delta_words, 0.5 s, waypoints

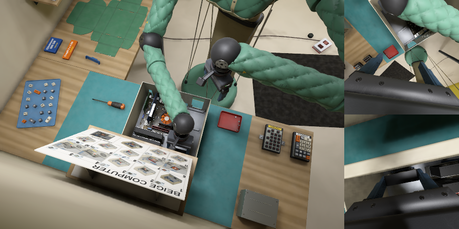R 16 1030 208, -11 93 -36, -96 0 28, 79. L 151 736 397, 0 100 0, -43 0 90, 97. Base. Camera 1138, -1 93 36, 100 1 0

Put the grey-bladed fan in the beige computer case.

R down 32 close 10 L right 0 B500500500
